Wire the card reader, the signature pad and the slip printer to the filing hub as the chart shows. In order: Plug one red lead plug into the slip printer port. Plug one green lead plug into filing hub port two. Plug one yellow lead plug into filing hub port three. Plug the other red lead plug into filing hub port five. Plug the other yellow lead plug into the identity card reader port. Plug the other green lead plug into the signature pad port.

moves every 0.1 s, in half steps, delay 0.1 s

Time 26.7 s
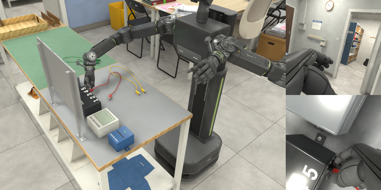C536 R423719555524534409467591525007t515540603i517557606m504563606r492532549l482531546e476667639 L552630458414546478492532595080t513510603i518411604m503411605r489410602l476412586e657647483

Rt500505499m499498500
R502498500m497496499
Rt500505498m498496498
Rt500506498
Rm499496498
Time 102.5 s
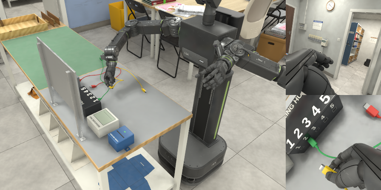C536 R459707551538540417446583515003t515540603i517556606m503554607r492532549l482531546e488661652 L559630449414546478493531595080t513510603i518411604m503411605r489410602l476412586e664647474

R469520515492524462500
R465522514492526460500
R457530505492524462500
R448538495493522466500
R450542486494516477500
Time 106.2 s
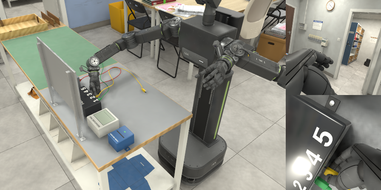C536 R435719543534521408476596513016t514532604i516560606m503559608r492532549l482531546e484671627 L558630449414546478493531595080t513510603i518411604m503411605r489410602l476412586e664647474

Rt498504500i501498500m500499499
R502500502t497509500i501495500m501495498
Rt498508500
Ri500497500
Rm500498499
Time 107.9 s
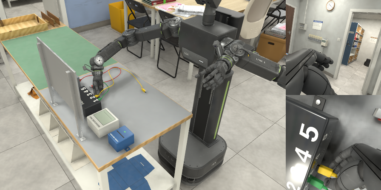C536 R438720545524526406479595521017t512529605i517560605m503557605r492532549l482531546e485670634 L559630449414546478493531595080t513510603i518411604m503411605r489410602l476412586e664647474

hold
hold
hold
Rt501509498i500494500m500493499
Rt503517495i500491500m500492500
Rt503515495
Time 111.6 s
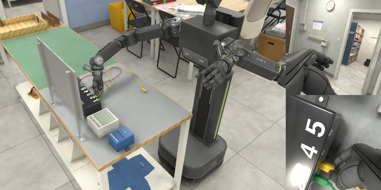C536 R438719542523528407480595523000t513544599i516559607m503551606r492532549l482531546e484668631 L559630449414546478493532595080t513510603i518411604m503411605r489410602l476412586e664647474

R492498497t507512494m501491496
R495498495
hold
hold
R495500493
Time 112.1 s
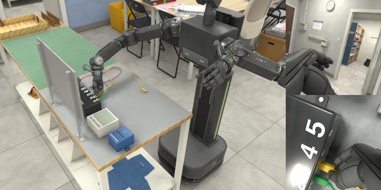C536 R438718542523528407480595523000t514543600i516558607m503550606r492532549l482531546e484668631 L559630449414546478493532595080t513510603i518411604m503411605r489410602l476412586e664647474

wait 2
R499500496
R502500500
R508500503
R509500506
hold
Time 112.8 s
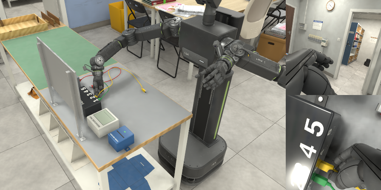C536 R439719543523527407480595523000t516543600i517558607m503550606r492532549l482531546e484668632 L558630449414546478493531595080t513510603i518411604m503411605r489410602l476412586e664647474

hold
hold
hold
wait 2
Rt494488504i500513500m500509500
Rt490481506i500516500
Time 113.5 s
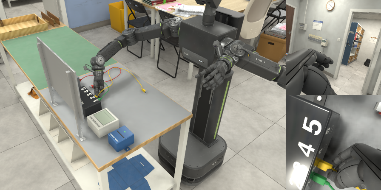C536 R439719543523527407479595523000t518543600i518558607m503548605r492532549l482531546e484668634 L558630449414546478493531595080t513510603i518411604m503411605r489410602l476412586e664647474

Rt486474506i499517500m501508499
Rt495490502i500510499m501510499
Rt502504499i500501499m500512500
Rt506511498i501499499m499513501
Ri500498499m499511501
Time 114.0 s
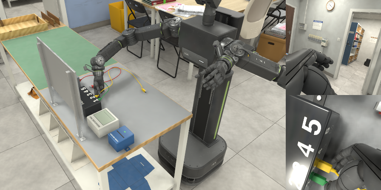C536 R439719543523527407480595523032t508525606i517576606m504563604r492532549l482531546e484668634 L558630449414546478493531595080t513510603i518411604m503411605r489410602l476412586e664647474

R502498502i500499499m499514500
Ri500499500m499515500
Rm499515499
Rm499515499
Rt500501500
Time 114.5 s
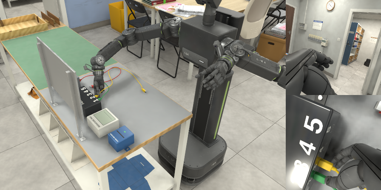C536 R439718543523527407479595523028t512532604i518573606m503573606r492532549l482531546e484668634 L559630448414546478493531595080t513510603i518411604m503411605r489410602l476412586e664647474

hold
Rm499512499
R496506512m499511499
R489504527m499510499
R487494540m499509499
R490476549m500508499
R498456550m500506499
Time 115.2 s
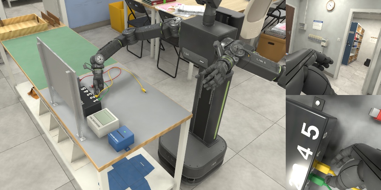C536 R438717546523527407479595523029t513533604i518573606m503576605r492532549l482531546e484668635 L559631448414546478493531595080t513510603i518411604m503411605r489410602l476412586e664647474

R506440548m501499500
R512436540m501494501
R511446532m500493501
R509462522
hold
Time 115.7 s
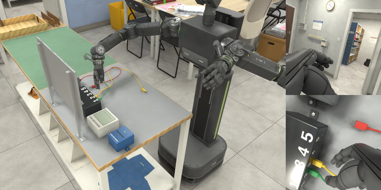C536 R439706555522527406479595523028t513533605i518573606m503575606r492532549l482531546e486663645 L559630449414546478493532595080t513510603i518411604m503411605r489410602l476412586e664647474

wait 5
R502500500
hold
hold
Rt500498500i500501499m500499499
R502498500t500489502i499505500m500490497
Rt500474503i497511500m501471483r500500501
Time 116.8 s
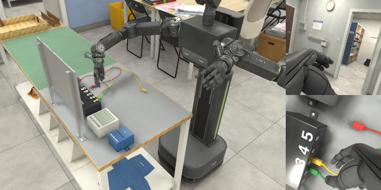C536 R439705555523527407480595523027t513533605i518573606m503573605r492532549l482531546e486662646 L558630449414546478493531595080t513510603i518411604m503411605r489410602l476412586e664647474

Rt500464500i496513499m502467468r500501504l500501502
Rt500467497i496510498m502476465
hold
Rt500490497l501500501
Rm500499495r500500501l500500502
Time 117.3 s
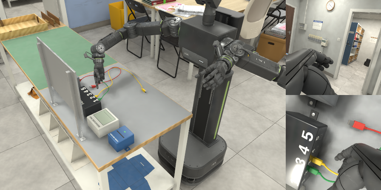C536 R439705555523527407480595523057t512493604i513588604m505537568r492533553l482532548e486662646 L558630449414546478493531595080t513510603i518411604m503411605r489410602l476412586e664647474

Rm500500496
R496498510503500505500r500500501
R488498524509500510500
R476496547516498515500r500501501e502478514
R464494569525498522500
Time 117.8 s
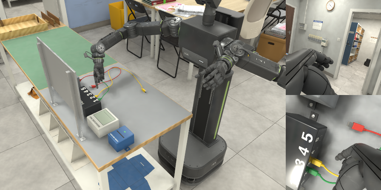C536 R438705557522529407478594524060t512490603i513589604m505537562r492533554l482532550e486661647 L558630449414546478493531595080t513510603i518411604m503411605r489410602l476412586e664647474

R455494586530498527500
R450494593533498532500
R449494597535498534500
R447492597537496535500
R447494597537498535500
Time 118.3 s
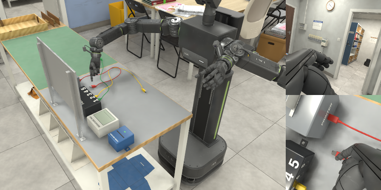C536 R429705573516551415460582542061t512490603i513589604m505537562r492534555l482532550e487656652 L558630449414546478493532595080t513510603i518411604m503411605r489410602l476412586e664647474

R447494597537498535500
R447494597537498535500
R449494599537498535500
R449494597537498535500
R449496597537498535500
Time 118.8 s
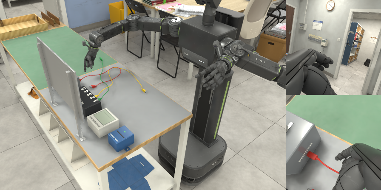C536 R417705594502573432442556559061t512490603i513589604m505537562r492534555l482532550e489654658 L558630449414546478493531595080t513510603i518411604m503411605r489410602l476412586e664647474

R450496595537498535500
R449496597539498535500e508492515
R450496595537498535500e510492516
R452496591535498534500
R458498580532498530500
